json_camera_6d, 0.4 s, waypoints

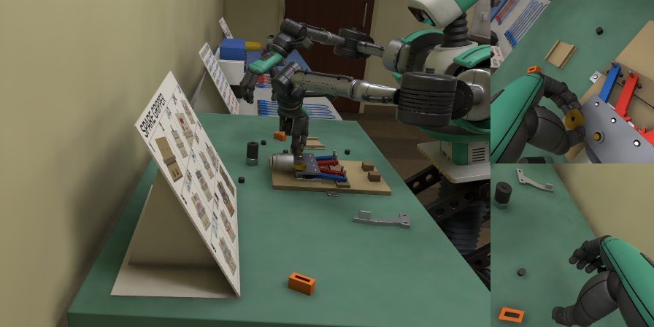R 51 -196 1461, -5 93 36, -86 14 -48, 67, tips 15 6 125, 21 88 126, 4 88 126, -12 88 122, -28 90 109. L 132 -39 1263, -6 94 34, -31 31 -90, 22, tips 16 -29 124, 24 -66 125, 6 -67 125, -10 -42 57, -22 -41 52. Base. Camera 446, 5 -94 -35
{"right": {"position": [0.051, -0.196, 1.461], "rotation": [0.501, 0.335, -0.798, -0.864, 0.140, -0.484], "gripper": 0.067, "thumb": [0.015, 0.006, 0.125], "index": [0.021, 0.088, 0.126], "middle": [0.004, 0.088, 0.126], "ring": [-0.012, 0.088, 0.122], "little": [-0.028, 0.090, 0.109]}, "left": {"position": [0.132, -0.039, 1.263], "rotation": [0.950, 0.154, -0.270, -0.306, 0.309, -0.900], "gripper": 0.022, "thumb": [0.016, -0.029, 0.124], "index": [0.024, -0.066, 0.125], "middle": [0.006, -0.067, 0.125], "ring": [-0.010, -0.042, 0.057], "little": [-0.022, -0.041, 0.052]}, "base": [0.000, 0.000, 0.000]}

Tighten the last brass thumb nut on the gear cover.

{"right": {"position": [0.050, -0.196, 1.461], "rotation": [0.502, 0.334, -0.798, -0.864, 0.140, -0.484], "gripper": 0.066, "thumb": [0.015, 0.006, 0.124], "index": [0.021, 0.087, 0.126], "middle": [0.004, 0.087, 0.126], "ring": [-0.012, 0.088, 0.122], "little": [-0.027, 0.090, 0.109]}, "left": {"position": [0.132, -0.040, 1.264], "rotation": [0.638, 0.294, -0.712, -0.769, 0.185, -0.612], "gripper": 0.007, "thumb": [0.015, -0.047, 0.118], "index": [0.023, -0.058, 0.123], "middle": [0.006, -0.057, 0.122], "ring": [-0.010, -0.042, 0.057], "little": [-0.021, -0.041, 0.051]}, "base": [0.000, 0.000, 0.000]}
